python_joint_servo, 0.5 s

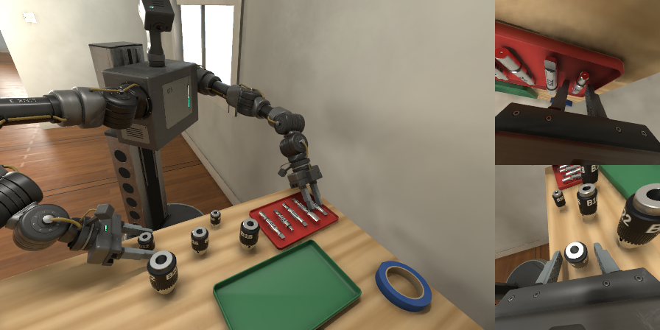R joints 65 118 -93 120 -15 30 -117, 324 -522 36, 63 52 -58, 64 -77 0, 60. L joints 86 -23 -83 24 -46 -12 89, 727 -198 20, 52 -43 -73, 64 77 0, 31. Torso joints 610. Camera 620 -833 520, -18 83 -53, 96 26 8
right.servo_j([1.129, 2.065, -1.623, 2.090, -0.265, 0.521, -2.043])
right.gripper.move(0.060)
left.servo_j([1.495, -0.395, -1.451, 0.426, -0.808, -0.203, 1.553])
left.gripper.move(0.031)
torso.move(0.610)

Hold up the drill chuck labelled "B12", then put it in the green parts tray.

right.servo_j([1.129, 2.055, -1.630, 2.088, -0.261, 0.512, -2.043])
right.gripper.move(0.020)
left.servo_j([1.493, -0.412, -1.458, 0.386, -0.799, -0.181, 1.532])
left.gripper.move(0.001)
